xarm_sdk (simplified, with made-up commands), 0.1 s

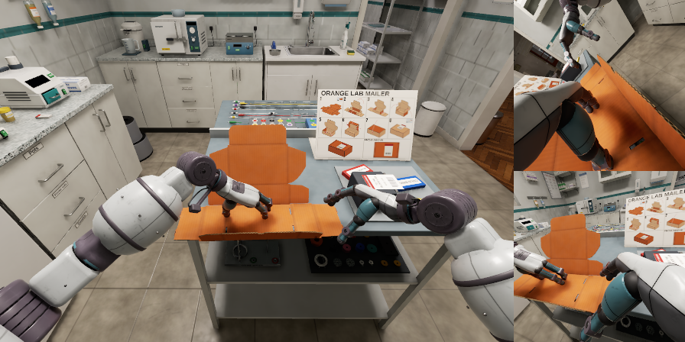R 642 -228 941, -1 64 -77, 100 2 1, 119, tips 25 -10 153, 30 130 153, 6 130 154. L 720 36 872, 25 -3 -97, -1 100 -3, 103, tips 17 5 153, 28 -119 154, 6 -119 154. Base. Head 0 38. Camera 199 0 1457, 79 0 -62, 0 -100 0
right.set_servo_cartesian([642.4, -227.7, 941.5, 179.5, -39.9, 91.4])
right.set_gripper_position(850)
right.move_thumb(25.1, -9.6, 153.4)
right.move_index(30.0, 129.8, 153.3)
right.move_middle(6.3, 130.5, 153.9)
left.set_servo_cartesian([720.0, 35.8, 871.8, -178.3, 14.7, -179.1])
left.set_gripper_position(739)
left.move_thumb(17.5, 4.9, 152.7)
left.move_index(28.4, -119.4, 154.4)
left.move_middle(5.8, -118.6, 154.5)
base.move(0.0, 0.0, 0.0)
head.move(0.0, 38.1)

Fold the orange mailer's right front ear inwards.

right.set_servo_cartesian([644.3, -227.4, 940.2, 179.7, -39.9, 91.3])
right.move_thumb(21.3, -14.1, 152.2)
right.move_index(29.9, 129.5, 153.4)
right.move_middle(6.3, 130.0, 154.0)
left.set_servo_cartesian([721.1, 37.0, 859.8, -177.4, 14.2, -179.1])
left.set_gripper_position(720)
left.move_thumb(21.5, 2.9, 153.5)
left.move_index(29.4, -118.5, 154.7)
left.move_middle(5.8, -118.2, 154.5)
base.move(0.0, -0.1, 0.0)
